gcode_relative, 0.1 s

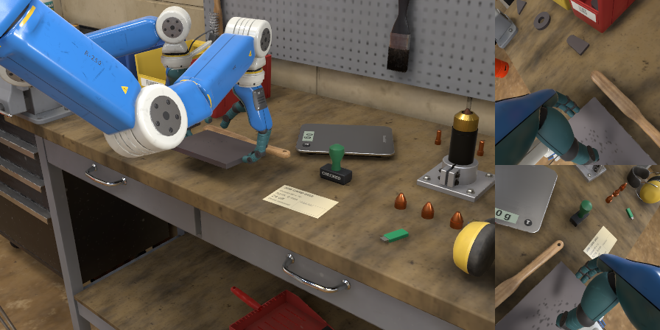R 601 -107 84, -14 61 -78, 10 -77 -63, 72, tips 15 4 124, 21 90 125, 3 91 125. L 586 19 82, 5 -63 -78, 13 -77 63, 73, tips 15 -4 125, 22 -92 125, 5 -93 125. Base. Camera -92 -981 550, 57 70 -43, 76 -64 -3

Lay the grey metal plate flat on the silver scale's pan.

T1 G91 G1 X0.0 Y-0.5 Z12.2 A0.0 B0.0 C0.0 S56.0
T2 G91 G1 X0.1 Y0.9 Z12.1 A0.0 B0.0 C0.0 S57.8
